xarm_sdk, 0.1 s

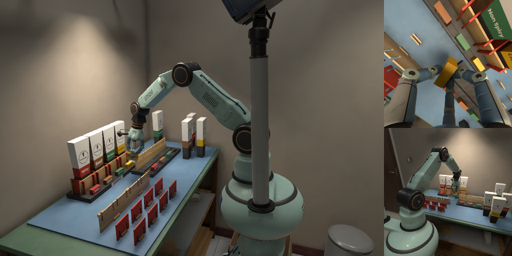R 601 -120 157, 16 10 -98, 36 -93 -4, 15, tips 0 -21 145, 7 10 142, -8 10 142. Base. Camera -99 982 693, 30 -91 -29, -95 -32 1
arm.set_servo_cartesian([600.7, -119.9, 156.6, -177.9, -10.7, 20.9])
arm.set_gripper_position(88)
arm.move_thumb(0.0, -21.1, 145.3)
arm.move_index(7.1, 9.9, 141.8)
arm.move_middle(-8.0, 9.8, 141.7)
base.move(0.0, 0.0, 0.0)

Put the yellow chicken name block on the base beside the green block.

arm.set_servo_cartesian([601.0, -120.0, 156.5, -177.9, -10.7, 20.9])
arm.set_gripper_position(0)
arm.move_thumb(0.0, -7.6, 139.4)
arm.move_index(1.2, 0.9, 136.9)
arm.move_middle(-3.9, 1.9, 137.8)
base.move(-0.9, -32.6, -0.1)
